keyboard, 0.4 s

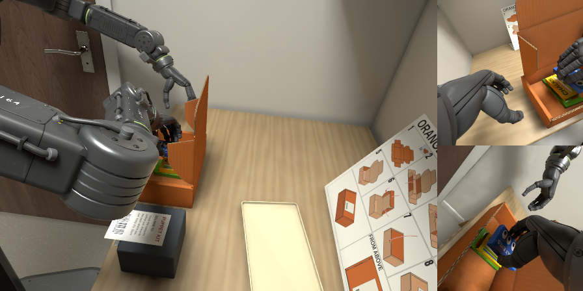R -102 498 641, 33 94 -7, 17 1 99, 44, tips 13 12 104, 17 69 105, 3 69 105, -10 62 102, -23 64 92. L -88 472 807, -3 91 -42, -100 0 7, 46, tips 13 -10 104, 17 -68 105, 3 -69 105, -10 -69 102, -24 -70 92. Base. Camera 1442, 4 60 80, 100 -7 0

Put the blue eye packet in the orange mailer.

R> d5 f36 x14 L> x1
